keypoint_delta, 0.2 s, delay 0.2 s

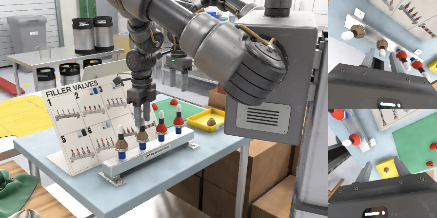R 57 405 1288, 0 100 1, -57 -1 82, 62. L -72 450 1048, 0 100 0, 47 0 88, 43. Base. Camera 615, 0 36 93, 100 0 0

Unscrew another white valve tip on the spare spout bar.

R500500500 L498501499484500471517500530 B500500500
